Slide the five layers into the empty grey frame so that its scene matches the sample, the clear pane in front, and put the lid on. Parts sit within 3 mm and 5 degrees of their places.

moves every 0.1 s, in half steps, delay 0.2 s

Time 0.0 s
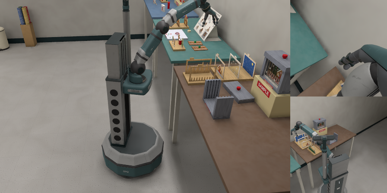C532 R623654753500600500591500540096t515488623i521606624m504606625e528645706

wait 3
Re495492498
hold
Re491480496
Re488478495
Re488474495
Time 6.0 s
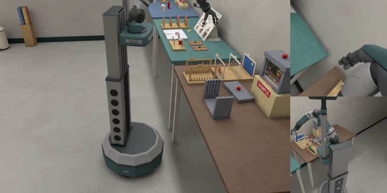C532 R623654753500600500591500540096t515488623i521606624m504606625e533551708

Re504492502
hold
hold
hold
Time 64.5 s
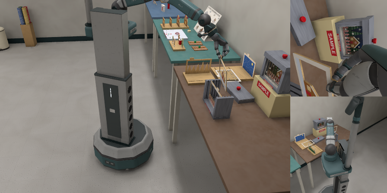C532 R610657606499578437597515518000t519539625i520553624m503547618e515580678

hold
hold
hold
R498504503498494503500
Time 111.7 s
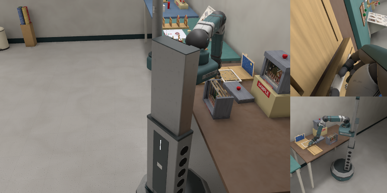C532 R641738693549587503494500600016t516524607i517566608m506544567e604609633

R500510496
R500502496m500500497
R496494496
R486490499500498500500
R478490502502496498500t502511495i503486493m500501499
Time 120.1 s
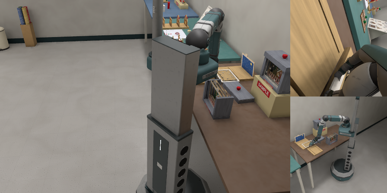C532 R634736692549587505490500599015t516526624i516568625m506544572e601605635

Rt501517495i502484495m500500497
Rm500500497
Rt501516496i502484496m500500497
Rm500500497
Rm500500497
R500494500
R500484500m500500497
R502468500
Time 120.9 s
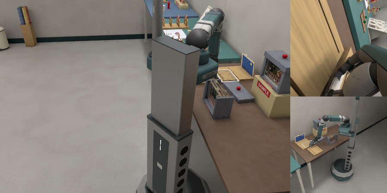C532 R634735692549587505490500599015t516526624i516567625m506544567e601605635

R506454501i501484495m500500497
R510442501
R514440499500502500500
R520440500m500501499
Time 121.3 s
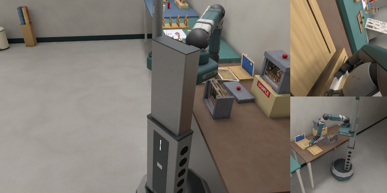C532 R635727693549587505490500599015t516526624i515567625m506544564e600597633

R524442500500504500500
R530442503500504500500
R534446503500506500500
R538448504500506500500
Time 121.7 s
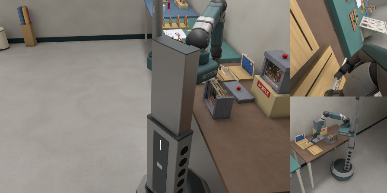C532 R639715693550587504492500600015t516526624i515567625m506545563e601587630

R542452504500506500500
R548456505500506500500
R552462503500508500500
R552466505500508500500
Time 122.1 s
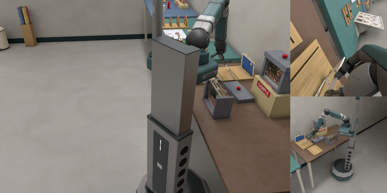C532 R649704694550587501497500600015t516526624i515567625m506545563e603581626

R552468505500506498500
R544462504500504498500
R524448500
R508428499500502500500
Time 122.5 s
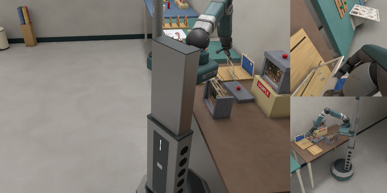C532 R658698695550587499501500600015t516526624i515567625m506545563e605579624

R502412498
R500402498
R500396498
R500396498
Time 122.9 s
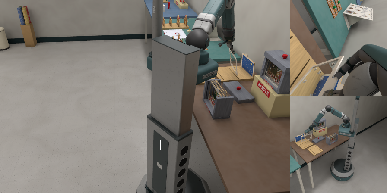C532 R659681695550587499502500600015t516526624i515567625m506545563e602568618

R502400500
R502414500
R502434500
R500458500
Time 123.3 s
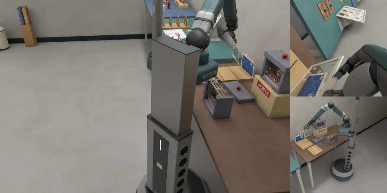C532 R659661695550587499502500600015t516526624i515567625m506545563e597557611

R500480500
hold
R502500498
hold
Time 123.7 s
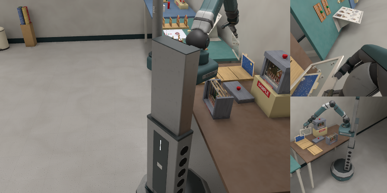C532 R658655695550587499502500600015t516526624i515567625m506545563e596554609

hold
R498496500501496494500
R498494500499490486500
R496490498500482476500t500517496
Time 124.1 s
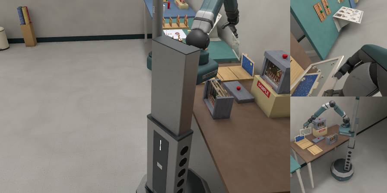C532 R659655695551586500501500600015t516526624i515567625m506545563e596554609

R494486495501478468500
R495486493504476462500
R495486493506478460500
R496486496508480461500
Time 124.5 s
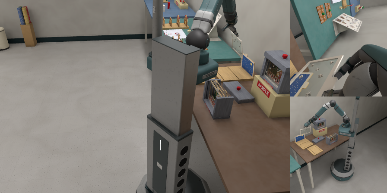C532 R658652695567574510486500599015t515526624i515567625m506545563e594552607

R496486498508484463500
R498490498507488469500
R498492498504492478500
R500496498503496488500
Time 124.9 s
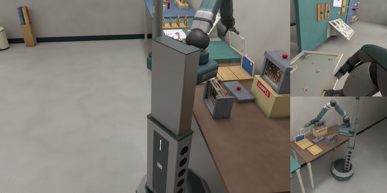C532 R658649695582553522474500597015t515526625i515567625m506545563e593551607

R500498498
hold
hold
Rt500520494i503482494
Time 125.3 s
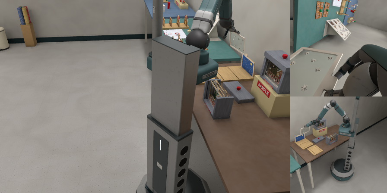C532 R658649695584549524472500596015t515526625i515567625m506545563e593552607

R500496500t501523493i504479493
R500484500
R500470496t501523492
R499456474500502502500
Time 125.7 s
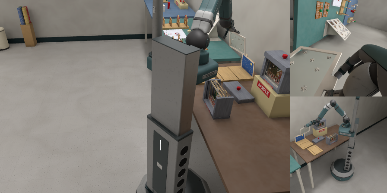C532 R658647695584549524472500596015t515526624i517567625m506545563e593551607

R499450450500506504500
R498464423499510506500
R497484405497512508500t503522493i501478493
R496500395497514510500
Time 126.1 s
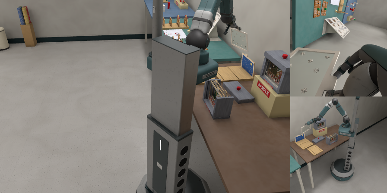C532 R657639686584551521476500597015t514527624i518567625m506545563e589544598

R500506396497516510500
R510514399499518512500
R524522402499522512500
R547534416499524514500
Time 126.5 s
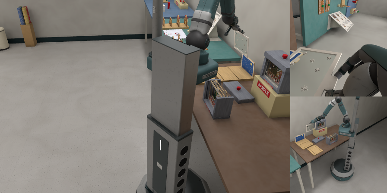C532 R657641662581558510489499599015t515527624i515567625m506545563e585538588

R565544434499524514500
R577550453499524514500
R580546468499520512500
R562534478499516508500
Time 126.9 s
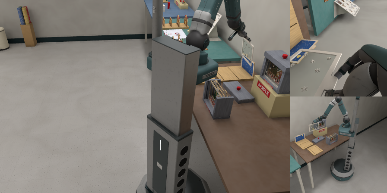C532 R668649650576565498503500600015t515527624i515567625m506545563e592540588

R542522484500510504500
R519510492
hold
R500498498500500500500
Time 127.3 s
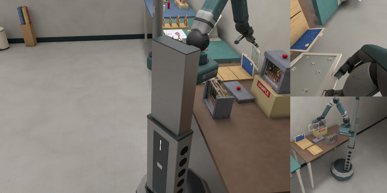C532 R677655647573568492511500599015t515527624i515567625m506545563e599544590

hold
B500500501
R500500500 B496500507
B489500518
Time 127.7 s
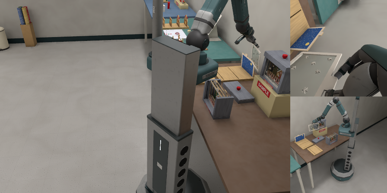C532 R677655647573568491511500599015t515527624i515567625m506545563e599544590

R496498500t503522493 B481499532
B474499546
R494496499 B467498556
B462498565
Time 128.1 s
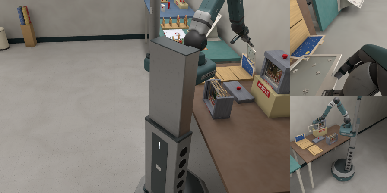C532 R664655653573568498503500600015t516526624i515567625m506545563e590544589

R498498500 B458497572
B455497576
R498498499 B453497578
B454497578
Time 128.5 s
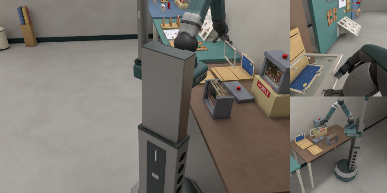C532 R628655663572568513482500598015t516526624i515567625m506545563e569544585

B456497577
B459497572
B463497563
B468498553
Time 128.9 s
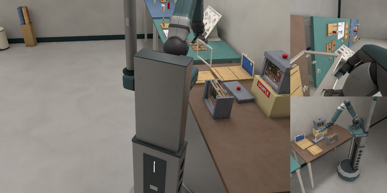C532 R587655664568568528461500592015t516526624i515567625m506545563e547544576

B475499540
R504502501 B482499528
B491499516
R503502503 B494499504
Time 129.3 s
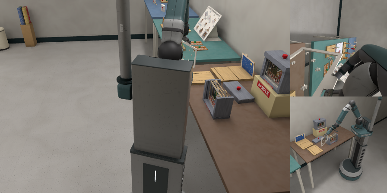C532 R565654660564568537450500587015t516526624i515567625m506545563e536544568

R503500503 B488500493
B475500482
B462500472
R498494490 B451501463
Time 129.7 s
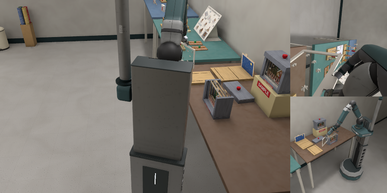C532 R565655656564568535451501587015t516526624i515567625m506545563e535544562

B442502456
R501500498 B436503452
B434503452
B435503454
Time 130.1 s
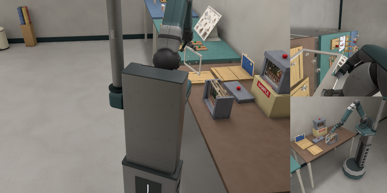C532 R575655627568568528461501592015t517526624i515567625m506545563e534544539

R500498500500500500500t500522493i503478492 B440502457
R501500503 B447502462
B456502468
B468501477
